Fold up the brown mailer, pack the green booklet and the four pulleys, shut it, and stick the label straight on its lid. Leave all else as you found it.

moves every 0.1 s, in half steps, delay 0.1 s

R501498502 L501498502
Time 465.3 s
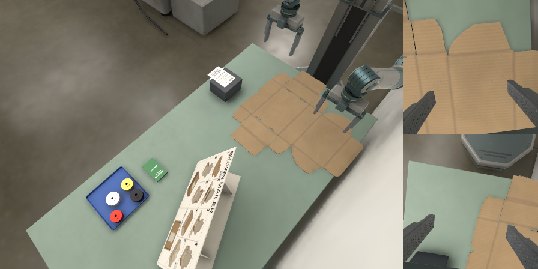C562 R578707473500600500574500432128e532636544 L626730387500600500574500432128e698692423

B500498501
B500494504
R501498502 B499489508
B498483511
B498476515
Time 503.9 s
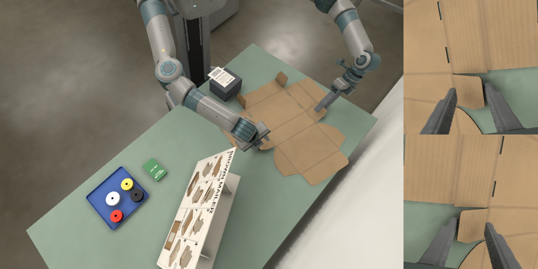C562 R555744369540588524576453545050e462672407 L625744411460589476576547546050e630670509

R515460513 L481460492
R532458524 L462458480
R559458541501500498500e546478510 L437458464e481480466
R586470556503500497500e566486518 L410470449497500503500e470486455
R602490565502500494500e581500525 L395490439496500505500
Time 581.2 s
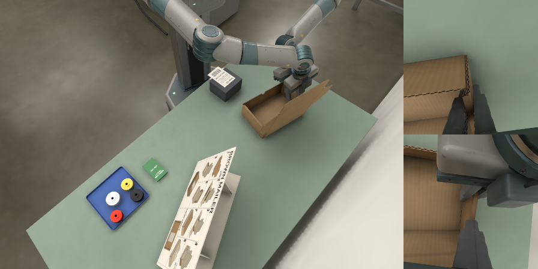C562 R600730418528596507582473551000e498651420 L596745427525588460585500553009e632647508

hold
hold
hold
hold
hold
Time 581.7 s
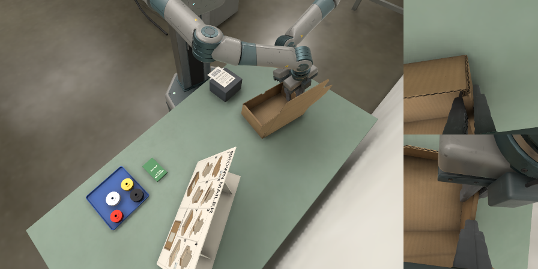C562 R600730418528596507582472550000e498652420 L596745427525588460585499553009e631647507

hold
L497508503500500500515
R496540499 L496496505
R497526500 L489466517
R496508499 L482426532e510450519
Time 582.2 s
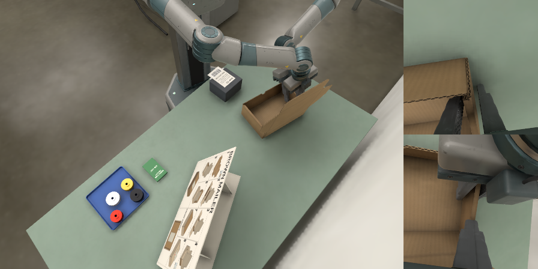C562 R600730418528596508582472550000e498652420 L595747428525588461585499553024e631648507

R484480494 L473404545
R463452485 L471396548502500501500
R429440467 L480402540507500504500
R396440453e404450444 L491414529516500508500e503456518
R372458444497500500500e386458440 L511434512524500515500e502442520
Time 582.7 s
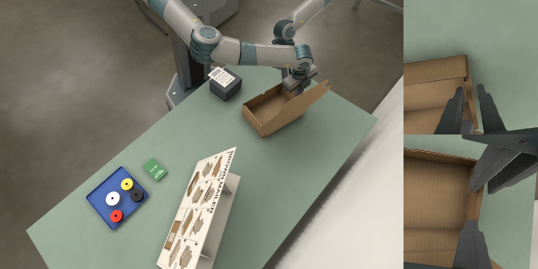C562 R596725416526596507582474551000e494648417 L592730434524589461585500553024e634637512

R364470442497500503500e381462446 L525452498530500520500
R358480446491500508500e389466455 L537460486533500522500
R353486452486502514500e391460465 L535466485533500522500
R348490455479502519500e402454474 L526474488526500516500
R344492460478502521500 L512484495
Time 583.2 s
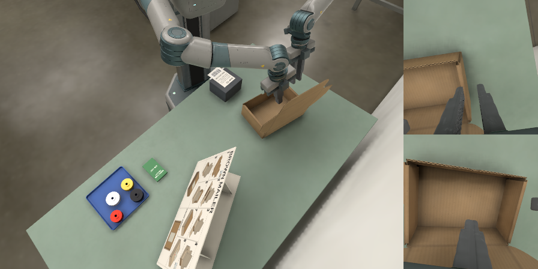C562 R570719405524597502583479551000e470639407 L597720435514597479585499553024e634628515

R344492460477500522500 L501492498
R351494463478500521500
R391496472483500517500 L499498502500500500500
hold
hold
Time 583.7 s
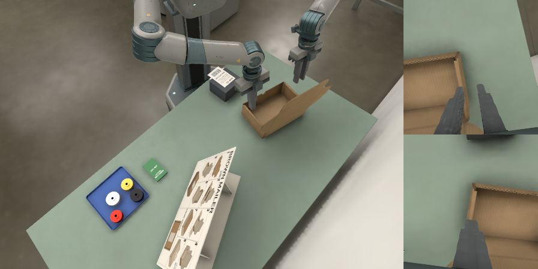C562 R540718397511598486585498553000e450630403 L598718434509599486585500553024e633627514

hold
L499500502
hold
hold
hold
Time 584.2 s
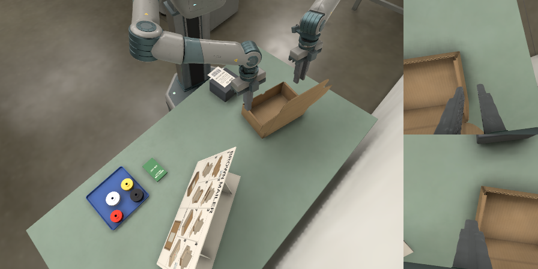C562 R539718397509598485585500553000e450630403 L598718434509599486585500553024e633627514

L497498503
R499498502
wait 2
R456502484502496501540e464500496 L499498538497502497500
R415506469505494504540e425504493 L499500577494504498500
R378508454506492505540e394504493 L501502609491506495500
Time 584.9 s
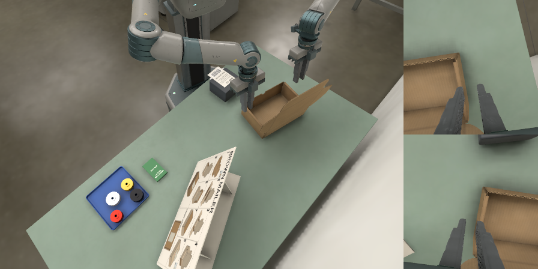C562 R536718395509599486584500553034e449630403 L598718436510598485585500552024e633627515

R366508452507492504540 L499500621491506495500
R362508451506492505523 L499502624491506495500
R363512449505492504500 L502504618494504495500
R363512449505494504500e387514511 L500504585495504496500
R364512448505494504500
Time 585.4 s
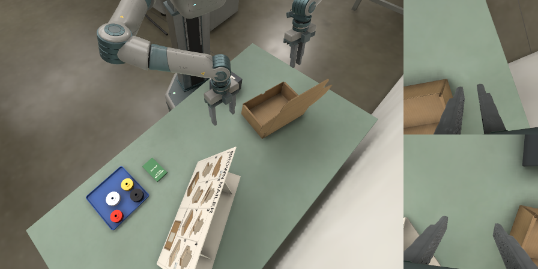C562 R507721384507599491581500559082e421632403 L599719461513597478587500549024e643628537

R364510448505494504500 L498500519
R363512447
R361512448505496504500e406514526
R363510449503496505500
R363508449503494505500
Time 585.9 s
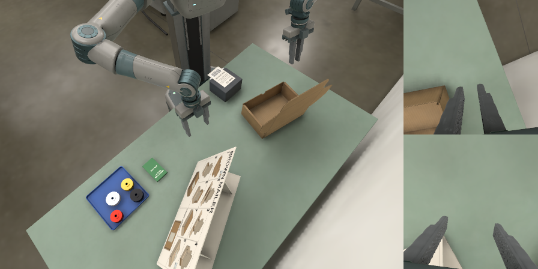C562 R483723375505600494579500561082e404635407 L599719463513597478588499548024e644628539

R364510451503494505500
R363510449505494504500
R363510449505492504500e436512530
R363510449506492505500
R372508451505490507500
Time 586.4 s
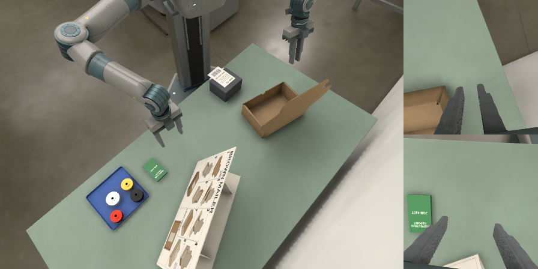C562 R456725364503600497576500565082e387638413 L598719463513597478587499548024e644628539

R406506467505492507500
hold
hold
hold
hold
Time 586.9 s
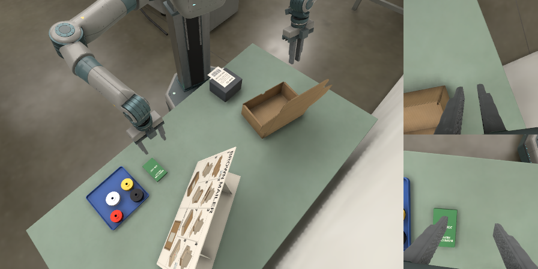C562 R441727359500600500573500568082e381639416 L599719463513597478587499548024e644628539

hold
hold
L500498503
L503498503
R503496503 L505498504
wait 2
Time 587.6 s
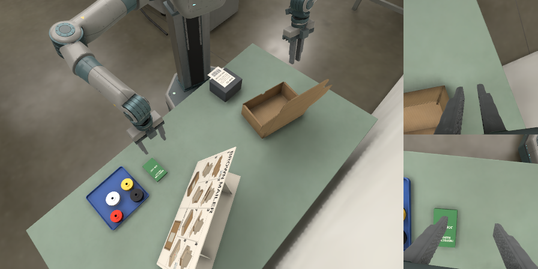C562 R441726359500600500573500568082e381639416 L599719463513597478587499548024e644628539

hold
hold
B501496502
B505484506
B509469512
B513458516
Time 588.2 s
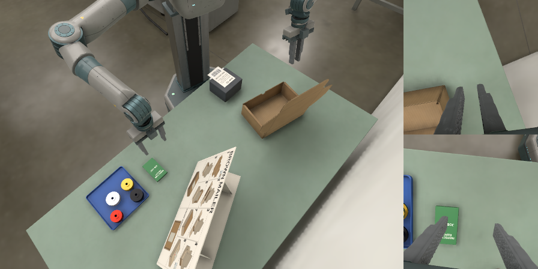C562 R442725355499600499572501569082e380639410 L597719462513597478587500550024e639628538

B513457517
B511465513
B506480507
hold
hold
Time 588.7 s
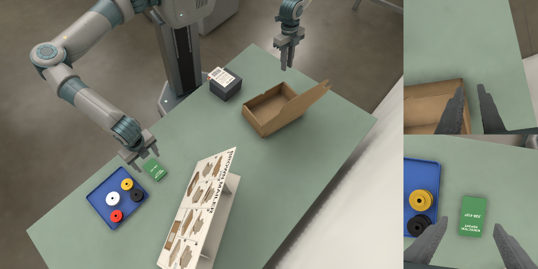C562 R436727340500600501570499572082e374639395 L588719453515597479585499553024e629628533

hold
hold
hold
hold
hold
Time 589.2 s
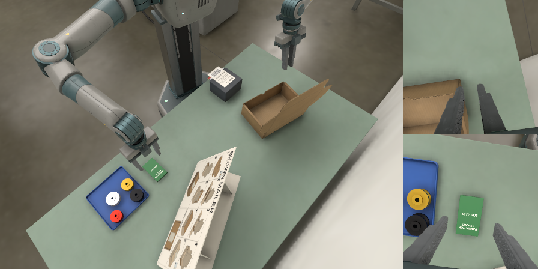C562 R437727341500600500570500572082e374639396 L589719454514597479585499553024e630628533

hold
hold
hold
hold
R494526500
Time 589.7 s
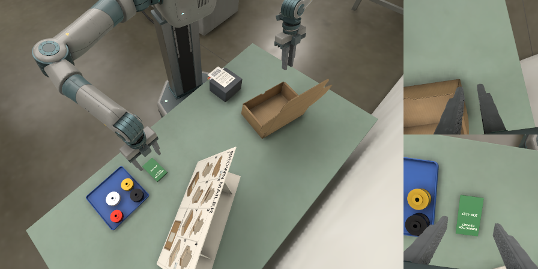C562 R438726341500600500570500572082e374639396 L589719454514597479585499553024e630628533

R493552499
R492576500
R494580500
R497560500
hold
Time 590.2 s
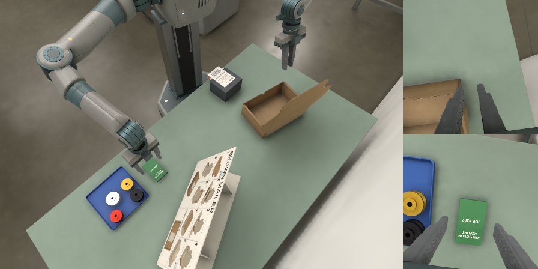C562 R436739341500600500570500572082e376645395 L589719454514597479585499553024e630628533

R500510503
hold
hold
hold
R502518504500496500500
R503536506500494500500
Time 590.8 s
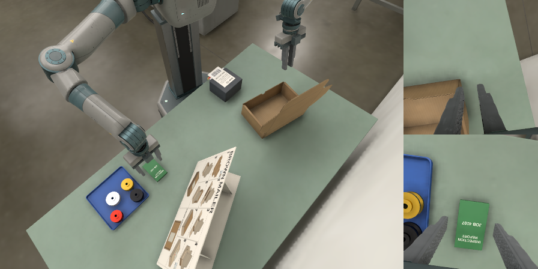C562 R436741341500600500570500572082e376645395 L589719454514597479585499553024e630628533

R503546506500494500500e517516491
R500540503e517512491
R499526501
hold
hold
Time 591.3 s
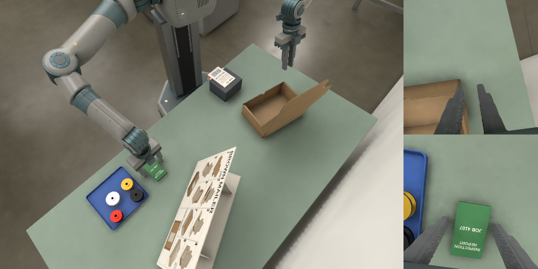C562 R437748341500600500567500574082e378648394 L589719454514597479585499553024e629628533

hold
hold
R500498503500498500466
hold
hold
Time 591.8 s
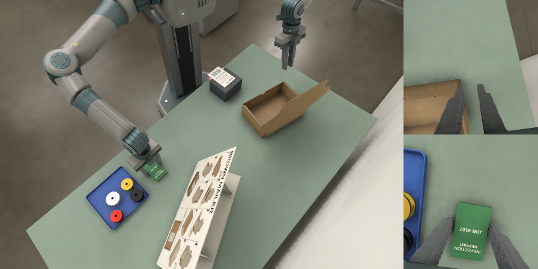C562 R437749341500600500567500574058e378648394 L589719454514597479585499553024e630628533

hold
R503478503500502500500
R504444504500504500500
R528424514500506500500
R561426534500508500500
R594444554500510500500e540470483
